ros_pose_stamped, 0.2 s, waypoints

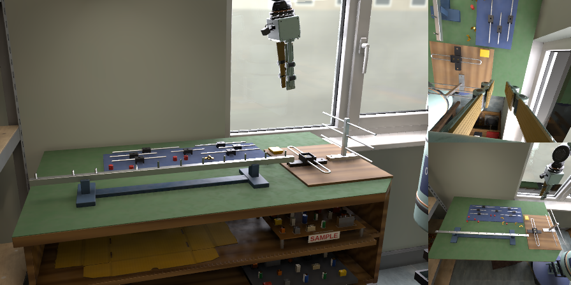R 391 -520 1055, -16 -2 -99, 1 -100 2, 35. Base. Camera 1046 933 1293, -23 -93 -29, -97 24 0
pose: {position: {x: 0.3907, y: -0.5203, z: 1.0548}, orientation: {x: 0.997, y: 0.004, z: -0.079, w: 0.011}}
gripper: {position: 0.0353}
base: {forward: 0.0000, left: 0.0000, turn_left: 0.000}

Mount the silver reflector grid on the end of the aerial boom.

pose: {position: {x: 0.3642, y: -0.4641, z: 1.0438}, orientation: {x: 0.993, y: 0.009, z: -0.114, w: -0.001}}
gripper: {position: 0.0340}
